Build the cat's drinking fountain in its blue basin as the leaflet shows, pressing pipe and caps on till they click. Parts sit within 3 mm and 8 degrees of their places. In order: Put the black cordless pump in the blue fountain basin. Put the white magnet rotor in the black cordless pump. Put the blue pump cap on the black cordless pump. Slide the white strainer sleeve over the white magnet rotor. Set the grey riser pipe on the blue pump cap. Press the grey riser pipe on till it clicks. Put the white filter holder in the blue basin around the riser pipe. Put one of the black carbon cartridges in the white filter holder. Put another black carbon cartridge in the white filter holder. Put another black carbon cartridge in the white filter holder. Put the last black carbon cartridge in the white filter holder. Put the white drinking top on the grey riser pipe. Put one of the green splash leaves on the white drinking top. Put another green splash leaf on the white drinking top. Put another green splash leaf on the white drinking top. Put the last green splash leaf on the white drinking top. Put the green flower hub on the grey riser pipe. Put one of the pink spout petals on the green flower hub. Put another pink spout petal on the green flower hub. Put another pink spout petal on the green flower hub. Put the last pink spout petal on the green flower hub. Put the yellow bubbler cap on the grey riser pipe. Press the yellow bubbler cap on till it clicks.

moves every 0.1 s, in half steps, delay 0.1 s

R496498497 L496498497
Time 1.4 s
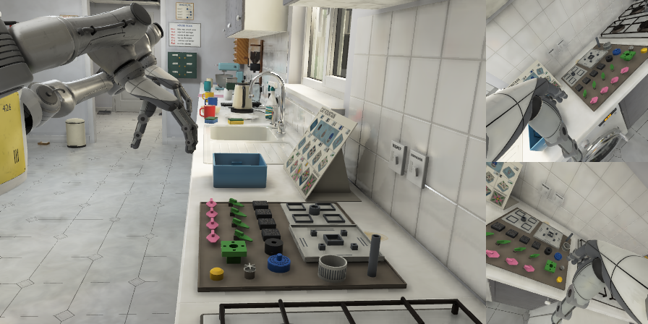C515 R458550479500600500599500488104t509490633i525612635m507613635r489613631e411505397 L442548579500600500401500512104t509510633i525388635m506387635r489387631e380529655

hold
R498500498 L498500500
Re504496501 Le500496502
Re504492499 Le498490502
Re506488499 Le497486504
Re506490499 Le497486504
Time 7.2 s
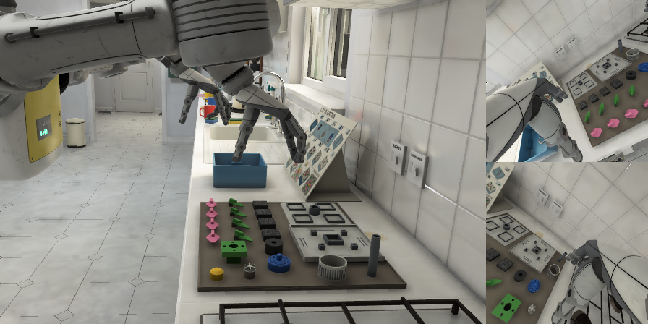C515 R513550462500600500599500513104t509490633i525612635m507613635r489613631e492490371 L473548556500600500401500487104t509510633i526388635m506387635r488453598e388511615

Lr501504477
Lr501501493
Lr500499495
R498498484
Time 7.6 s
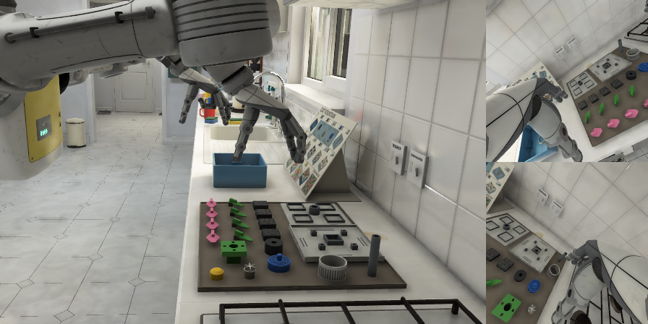C515 R513550462500600500599500513104t509490633i525612635m507613635r489613631e492490371 L473548556500600500401500487104t509510633i526388635m506387635r489457574e388511615

R501496462500502500500
R504494432
R506492402500504500500
R509492382500506500500
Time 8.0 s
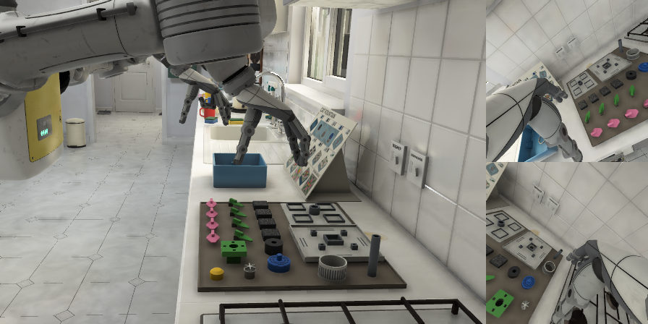C515 R514549449500600500599500511104t509490633i525612635m507613635r489613631e487489359 L473549556500600500401500487104t509510633i526388635m506387635r489456572e388511615

R510492374500506500500
R510490372500506500500
R512490372500506500500
R510490372500506500500
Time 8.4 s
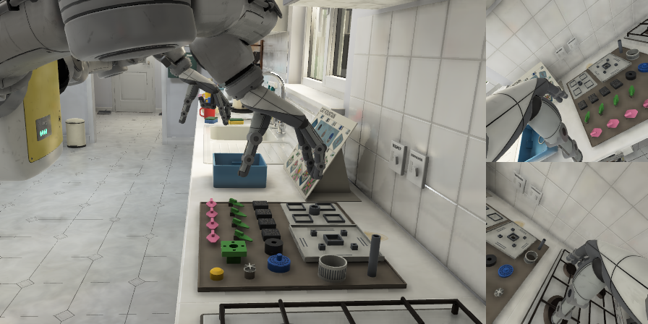C515 R517547422500600500600500507104t509490633i525612635m507613635r489613631e470487336 L473548556500600500401500487104t509510633i526388635m506387635r489456572e388511615

R511492370500506500500
R510492372500506500500
R512492372500506500500
R512490372500506500500
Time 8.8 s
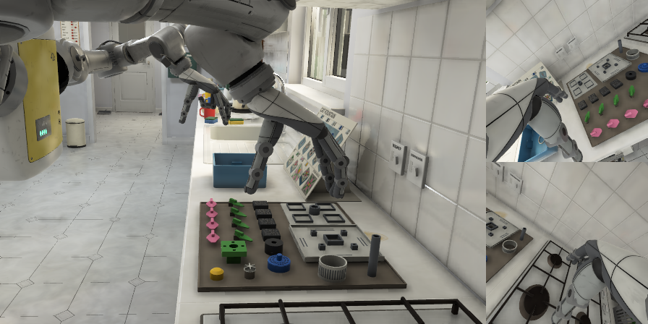C515 R520546395500600500600500503104t509490633i525612635m507613635r489613631e448485320 L473548555500600500401500487104t509510633i526388635m506387635r489456572e388512615

R510490372500506500500
R510490372500506500500
R510490372500506500500
R512492376500506500500
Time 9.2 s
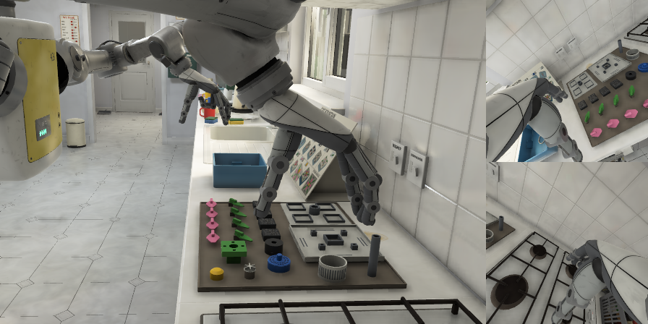C515 R523544368500600500600500499104t509490633i525612635m506613635r489613631e430482313 L473548555500600500401500487104t509510633i526388635m506387635r489456572e388512615

R511492384500506500500
R508492402
R504494428498504500500
R502496458
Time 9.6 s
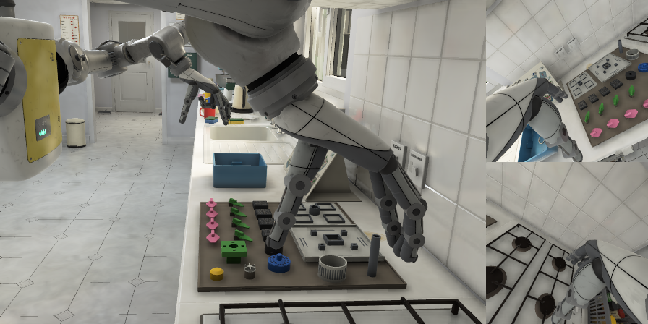C515 R525543347499600500600501496104t509490633i525612635m506613635r489613631e421480312 L473548555500600500401500487104t509510633i526388635m506387635r489456572e388512615

R498498484
hold
R498498502
hold
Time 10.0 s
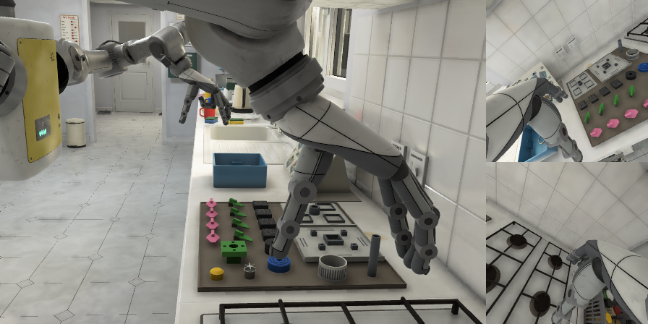C515 R525543345500600500600500495104t509490633i525612635m506613635r489613631e421480312 L473548555500600500401500487104t509510633i526388635m506387635r489456572e388512615

L496500497498500500500
L498504488492498501500
L500508472480498501500e508514497
L503514450465496503500e510522499
L504518428449492505500e512536498
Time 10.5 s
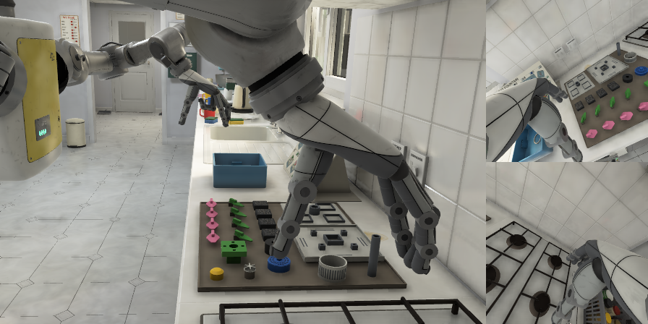C515 R525543345500600500600500495104t509490633i525612635m506613635r489613631e421479312 L473550551499600490401498486104t509510633i526388635m506387635r489456572e389514615

L503516408432486510500e517554494
L506504392417482516500e519562493
L507492380404476522500e522572489
L512476376392470533500e525580483
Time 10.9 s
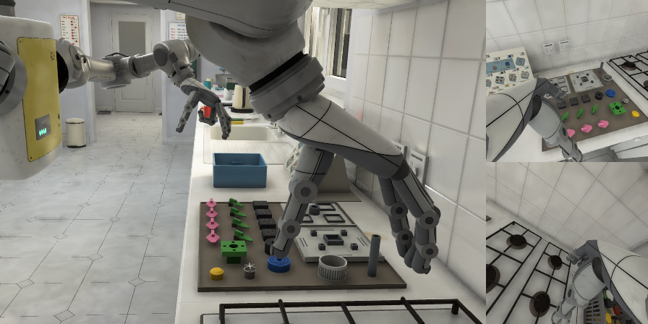C515 R525543345500600500600500495104t509490633i525612635m506613635r489613631e421480312 L475552528494581442404479481104t509510633i526388635m506387635r489456572e394526613

L521458382380464545500e526588477
L535444398370460560500e527596470
L550440418364456573500e528602462
L571448446362456589500e531604452
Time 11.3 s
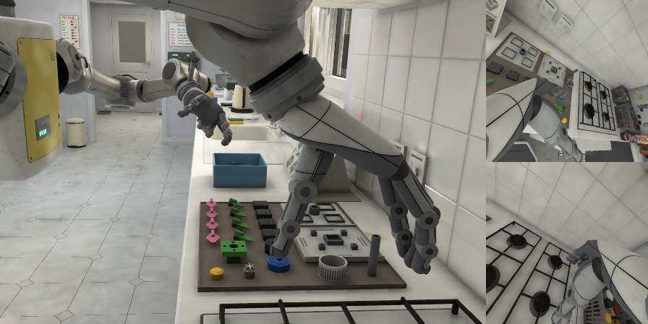C515 R525543345500600500600500495104t509490633i525612635m506613635r489613631e421480312 L481539502501504400425434496104t509510633i526388635m506387635r489456572e400545607

L591468471360456601500e532604444
L608492495359456609500e535600436
L619510517361458611500
L622524534365460608500
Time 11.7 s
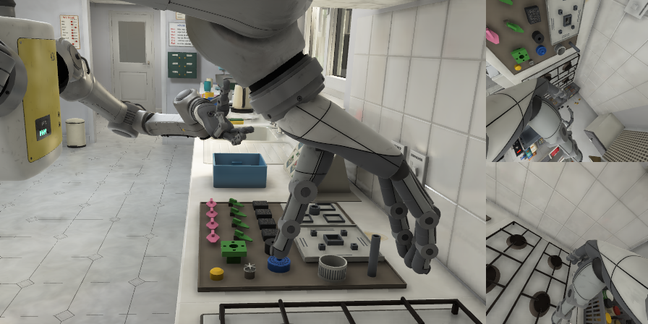C515 R525543345500600500600500495104t509490633i525612635m506613635r489613631e421480312 L504531499555438445476424561104t509510633i526388635m506387635r489456572e408565595

L617538543370460602500
L607558544374458599500e555538441
L588578533381458594500e557530444
L568592516386460591500e559524442
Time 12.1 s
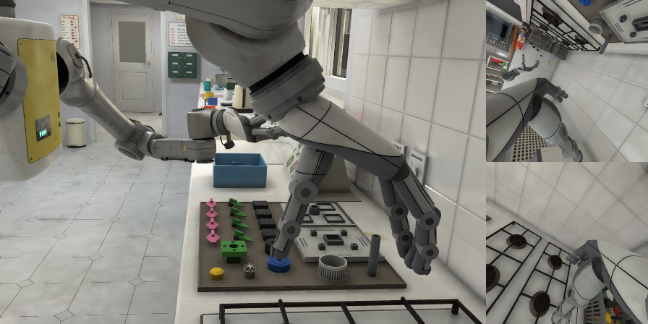C515 R525543344500600500600500495104t509490633i525612635m506613635r489613631e421480312 L531542510597479514484494599104t509510633i526388635m506387635r489456572e419574582

L547604499392458587500e559520442
L525606479403458585500e557516442
L505604466416458581500e555512441
L486598456426458576500e552506445
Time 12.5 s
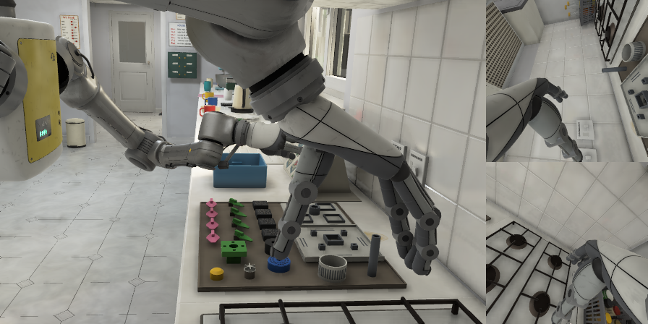C515 R525543344500600500600500495104t509490633i525612635m506613635r489613631e421480312 L539568509578556528444542572104t509510633i526388635m506387635r489456572e430578570

L473586450439458570500e548504448
L465572448450460564500e544502450
L459558450462464555500e539498455
L458548455473468549500e532498460
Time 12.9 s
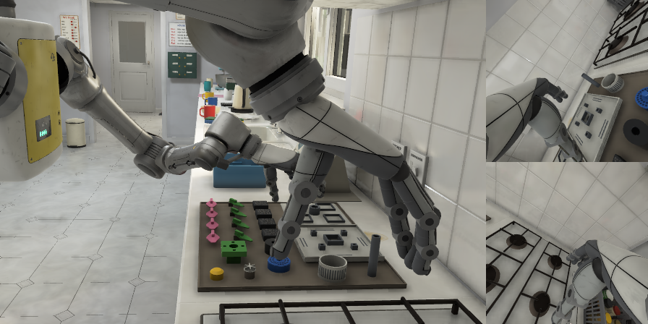C515 R525543344500600500600500495104t509490633i525612635m506613635r489613631e421480312 L532588498534593512410528533104t509510633i526388635m506387635r489456572e438579560

L461536462480474542500e529496464
L466526469485478532500e524496471
L471516478491484523500e519496479
L480510487496490516500e514498484
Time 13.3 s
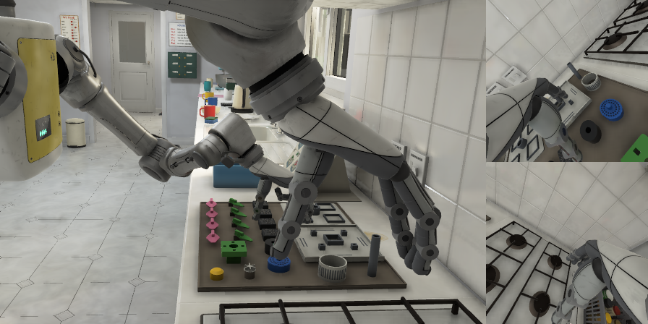C515 R525543344500600500600500495104t509490633i525612635m506613635r489613631e421480312 L523596489506600502401506512104t509510633i526388635m506387635r489456572e442579554

L489504494499496510500e509498491
L494500499499498504500
hold
hold
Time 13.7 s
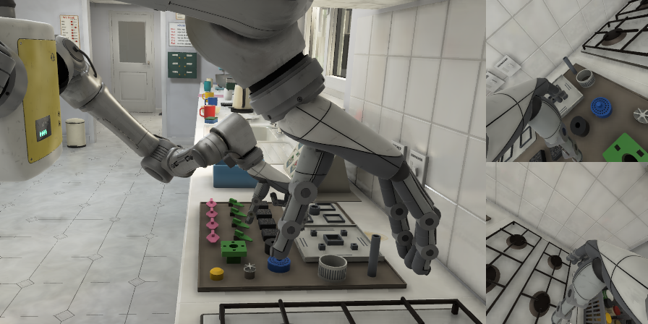C515 R525543344500600500600500495104t509490633i525612635m506613635r489613631e421480312 L521597488500600500400500509104t509510633i526388635m506387635r489456572e443579553

hold
hold
L497496504
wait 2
L496498501
hold
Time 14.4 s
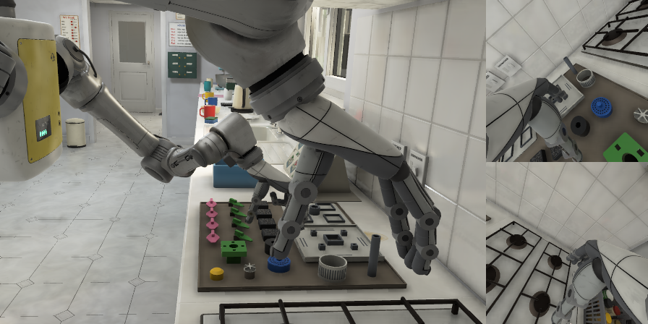C515 R525543344500600500600500495104t509490633i525612635m506613635r489613631e421480312 L521596488500600500400500509104t509510633i526388635m506387635r489456572e443579553

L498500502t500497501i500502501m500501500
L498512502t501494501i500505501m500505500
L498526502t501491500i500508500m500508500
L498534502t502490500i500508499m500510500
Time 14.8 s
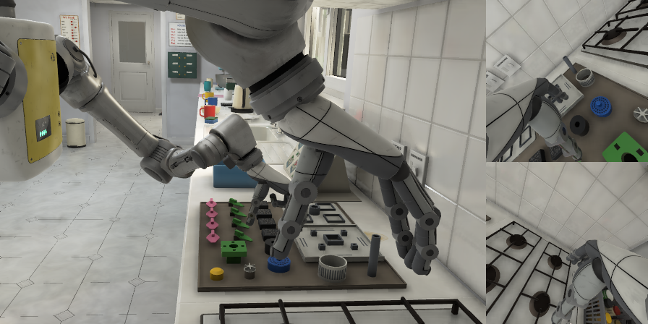C515 R525543344500600500600500495104t509490633i525612635m506613635r489613631e421480312 L521599488500600500400500509094t510503634i526394637m506392635r489456572e442580553

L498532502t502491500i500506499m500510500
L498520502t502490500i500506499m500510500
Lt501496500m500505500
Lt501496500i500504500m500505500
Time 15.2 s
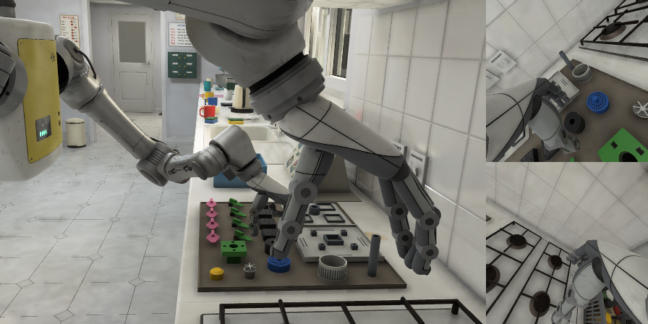C515 R525543344500600500600500495104t509490633i525612635m506613635r489613631e421480312 L521604488500600500400500509072t512492634i526403635m506404635r489456572e440581553

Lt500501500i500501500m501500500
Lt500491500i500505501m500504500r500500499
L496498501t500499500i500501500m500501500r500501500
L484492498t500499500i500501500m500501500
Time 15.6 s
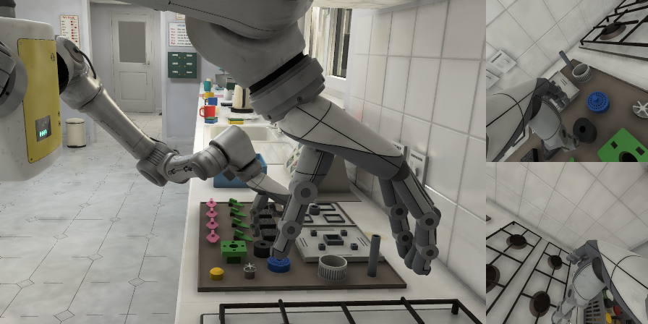C515 R525543344500600500600500495104t509490633i525612635m506613635r489613631e421480312 L521604488500600500400500509064t512487634i526407636m507407635r489456571e440581553

L471488492t500502500i500501500m500501500
L465496489t500501500i500502500
L467510489
L479512495
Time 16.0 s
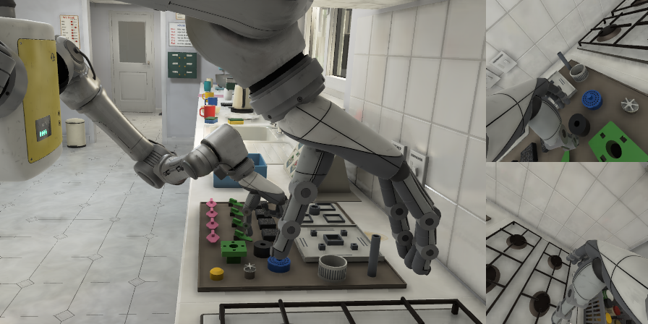C515 R525543344500600500600500495104t509490633i525612635m506613635r489613631e421480312 L515604486500600500400500509065t512489634i526408636m507408635r489457572e437584552

hold
L498500502
hold
hold
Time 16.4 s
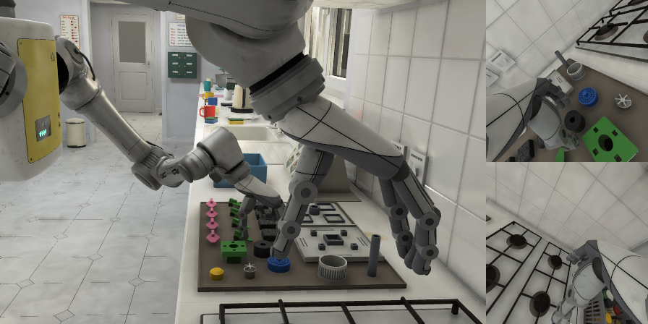C515 R525543344500600500600500495104t509490633i525612635m506613635r489613631e421480312 L514605485500600500400500509065t512490634i526408636m507408635r489457572e437584552

L496490501
L496480501
L498490502
L500510502
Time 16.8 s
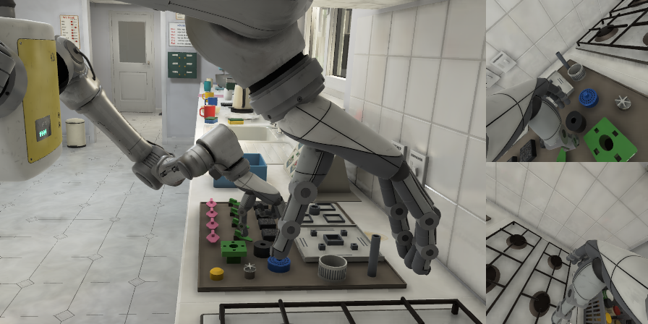C515 R525543344500600500600500495104t509490633i525612635m506613635r489613631e421480312 L514603485500600500400500509065t512490634i526408636m507408635r489457572e437584552

L498514502
hold
hold
L500510502t500499500i500501500m500501500
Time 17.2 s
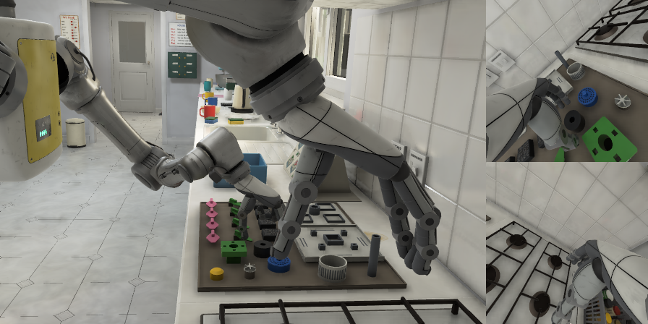C515 R525543344500600500600500495104t509490633i525612635m506613635r489613631e421480312 L514605485500600500400500509065t512490634i526408636m507408635r489457572e437584552

L501520504t501496500i500504500m500505500e497500504
L499524504t501493500i500508500m500508500e495500503
L500520502498500500500t502490500i500510500m500510500
L498514502t502490500i500510500m500510500
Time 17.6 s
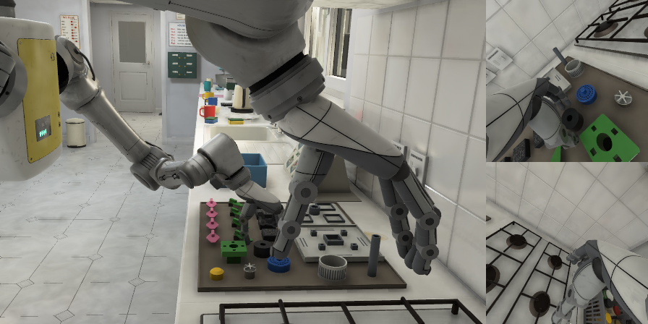C515 R525543344500600500600500495104t509490633i525612635m506613635r489613631e421480312 L514609486500600500400500509050t513483634i526416636m507416635r489457572e435585553

L498508502t502490500
L498504502t500498500i500505500m500505500
Lt500502500i500502500m500501500
Lt501487497i499507499m500507498r500499498
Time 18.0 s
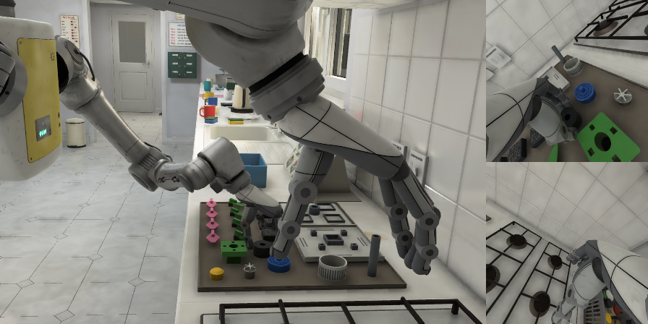C515 R525543344500600500600500495104t509490633i525612635m506613635r489613631e421480312 L514611485500600500400500509038t514477634i526423636m507422636r489457572e435585553

Lt503471492i498514496m500514495r500500497
Lt504461486i498520494m499519493r500500497
Lt504463486m499518493r500500497
L498494502t504462486i498521494m500519493r500500497
L498472502t503464487i497520494m500518493r500500497
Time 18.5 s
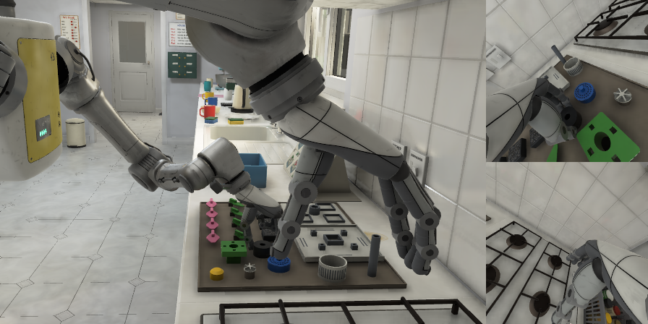C515 R525543344500600500600500495104t509490633i525612635m506613635r489613631e421480312 L514611486500600500400500509033t515474634i526425635m506425635r489457567e434585553

L497448510500498500500t503468489i497518495m500516494r500499497
L495430538t502473492i497514496m500513496r500499497
L490422569500496500500t501477494i498512497m500510497r500499497
L488436599500494500500t501481495i498511497m500509497r500499497
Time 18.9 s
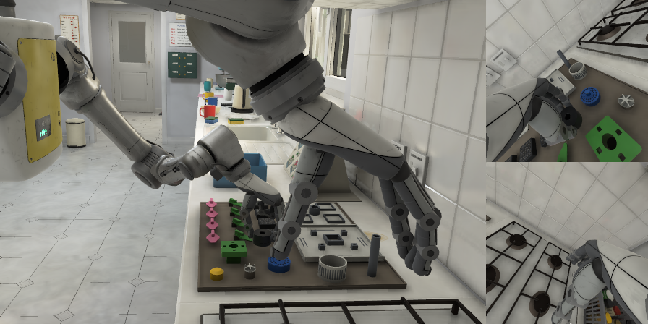C515 R525543344499600500600501495104t509490633i525612635m506613635r489613631e421480312 L514600490500600500400500508033t514474634i526425635m506425635r489456563e436582558

L484456621500494500500t501483496i499510498m500508498e468470582
L485474631500494502500t501484496r500499498
L485484633500494502500t501481495m500509497r500498499
L485488633500494500500t501479494i498512497m500510496
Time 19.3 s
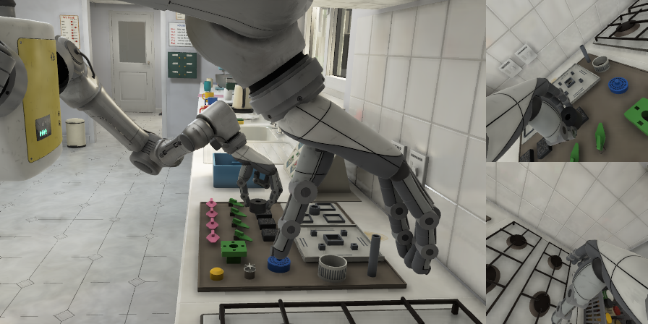C515 R525543345500600500600500495104t509490633i525612635m506613635r489613631e421480312 L511591516500600499400500503034t514475634i526425635m506425635r489454560e426576575

L483490633500492500500t501478494m500511496
L483492633500492500500t501476493i498513496
L485494633502494500500t501475493i498514496m500512496
L485494633502494500500t502474493
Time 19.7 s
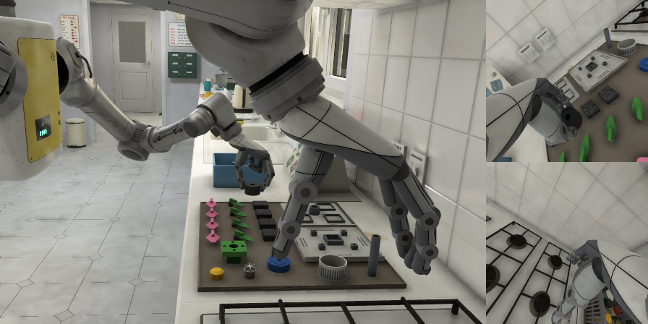C515 R525543344500600500600500495104t509490633i525612635m506613635r489613631e421480312 L508590544500600499400500498033t514475634i526425635m507425635r489453560e411569590

L483492633500492500500t502473492
L483492633500492498500t502474492
L485492633502492498500t501475493m500511496
L485492631502494500500t501475493
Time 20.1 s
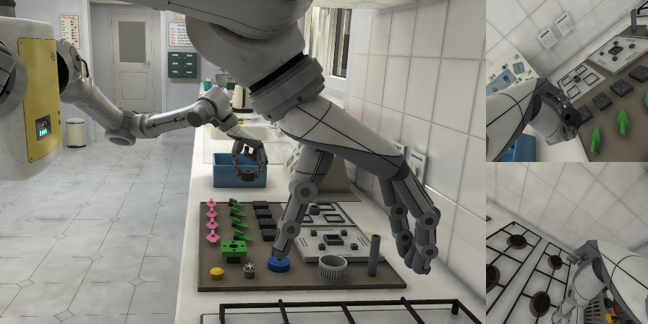C515 R525543345500600500600500495104t509490633i525612635m506613635r489613631e421480312 L505589572500600499400500493033t514475634i527425635m507425635r489453560e398561600

L483492631500494500500t501476493i497513497
L483492631500492500500t501476494
L483494633500492500500t501477494i498512497m500510497
L485496631502492498500t501477494
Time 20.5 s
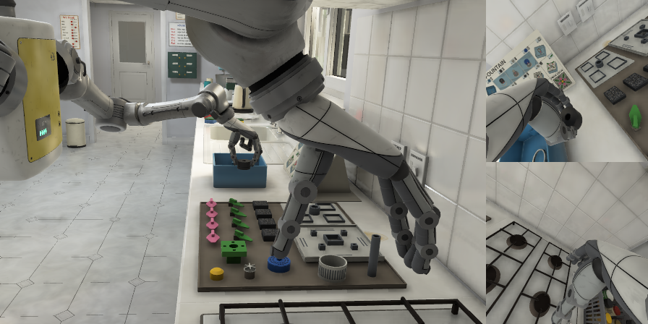C515 R525543345500600500600500495104t509490633i525612635m506613635r489613631e421480312 L502587600499600499401499489034t514475634i526425635m507425635r489453560e390552606

L483502631502494498500t501478494
L484514627502494500500t501478494
L484530621502492500500t501479494m500509497
R498498500 L489558591t501479494
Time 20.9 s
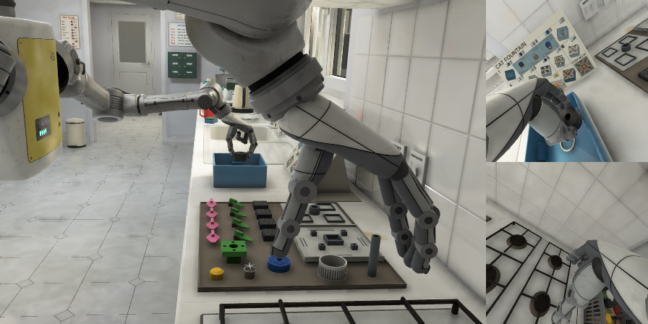C515 R525543345500600500600500495104t509490633i525612635m506613635r489613631e421480312 L499589628499600499401499484034t514475634i526425635m507425635r489453560e388547608

L494580558502496498500t501478494m500510497
L496578526t501476494i498513497
L497558506t501475493m500511496
L497530495t501476493
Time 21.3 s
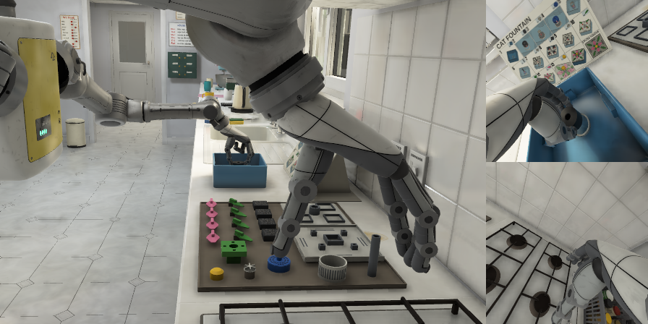C515 R525543345500600500600500495104t509490633i525612635m506613635r489613631e421480312 L497604639500600499402500482034t514475634i526425635m507425635r489453560e391553605

Lt501477494
L499500496500500500500t501477494
Lt501477494m500510497
Lt501478494i497512497
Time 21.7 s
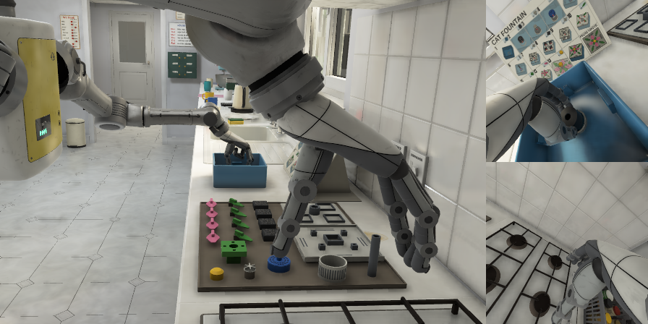C515 R525543345500600500600500495104t509490633i525612635m506613635r489613631e421480312 L497607639500600499402500482034t514475634i527425635m507425635r489453560e391553605

L498502500t501479494
L498506500500500502500t501479495m499509497
L498508500t501479495i498512497
L498508500t501478494m500510497
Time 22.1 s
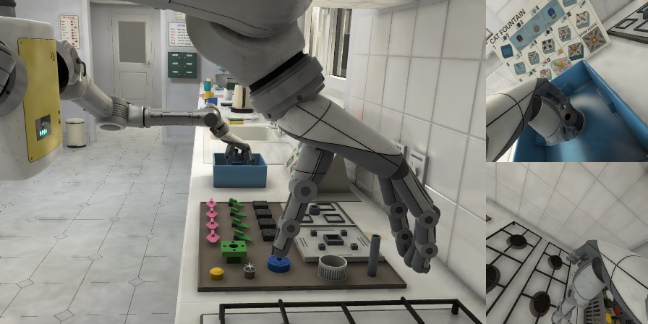C515 R525543345500600500600500495104t509490633i525612635m506613635r489613631e421480312 L497608639499600499402499482034t514475634i526425635m506425635r489453560e391554604

L498510498t501477494
L498514500t501477494i498513497
Lt501476493m500511496
Lt501476494m500510497
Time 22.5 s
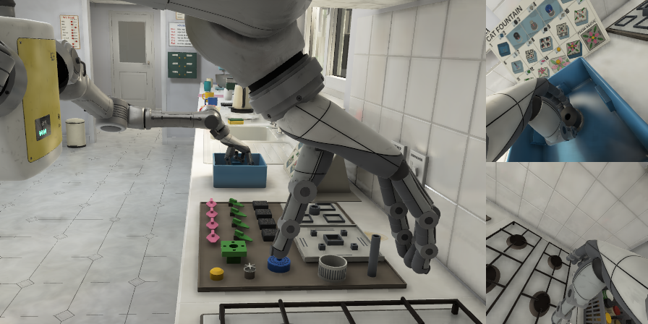C515 R525543345500600500600500495104t509490633i525612635m506613635r489613631e421480312 L498610639499600499402499482034t514475634i526425635m507425635r489453560e392555604

Lt501476493
Lt501476493
L498498500t501476494
Lt501476494
Lt501476494
Lt501476494
L498498500t501476493
Lt501476493
Lt501476493
Lt501476494
Lt501477494
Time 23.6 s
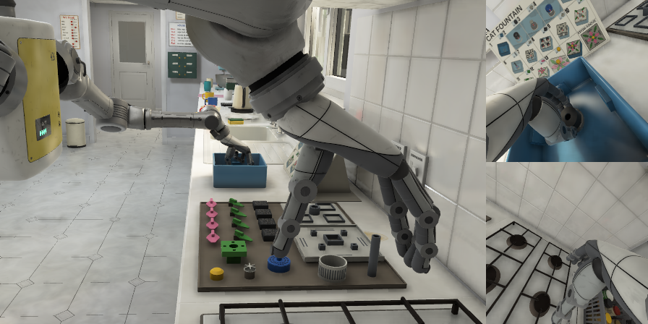C515 R525543345500600500600500495104t509490633i525612635m506613635r489613631e421480312 L498610639499600499402499482034t514475634i526425636m507425635r489453560e392555604

L498500500t500489498i499506499m500505499
L498502500t500500499i500499500m500501500
Lt500501500m500499500
Li500499500
Li500499500m500498500
Lt500501500i500498500m500497501
